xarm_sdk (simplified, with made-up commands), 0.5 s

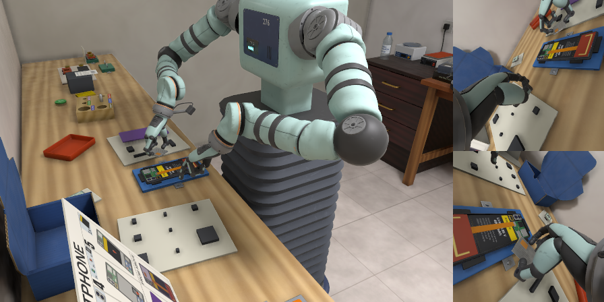R 383 -81 45, -1 0 -100, 88 47 -1, 21, tips 14 15 91, 14 62 92, 6 37 55. L 339 160 74, 0 0 -100, -88 48 0, 0, tips 27 -66 80, 24 -93 102, 5 -34 54. Base. Camera 625 878 585, -39 -78 -49, -89 45 -1
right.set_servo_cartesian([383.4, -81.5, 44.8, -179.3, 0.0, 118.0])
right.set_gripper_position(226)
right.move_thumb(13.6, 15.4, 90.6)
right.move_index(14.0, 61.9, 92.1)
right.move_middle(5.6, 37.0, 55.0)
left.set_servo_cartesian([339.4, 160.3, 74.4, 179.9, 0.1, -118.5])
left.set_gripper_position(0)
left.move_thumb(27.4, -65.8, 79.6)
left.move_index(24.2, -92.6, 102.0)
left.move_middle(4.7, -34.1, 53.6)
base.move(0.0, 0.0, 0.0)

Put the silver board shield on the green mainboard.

right.set_servo_cartesian([424.6, -29.0, 35.2, -179.9, 0.4, 91.9])
right.set_gripper_position(71)
right.move_thumb(13.3, 17.7, 90.4)
right.move_index(14.7, 56.5, 90.6)
right.move_middle(5.6, 37.0, 55.7)
left.set_servo_cartesian([339.6, 161.1, 74.0, 179.9, 0.1, -118.5])
left.move_index(24.1, -92.6, 102.0)
left.move_middle(4.7, -34.2, 53.5)
base.move(-0.1, 0.0, 0.0)
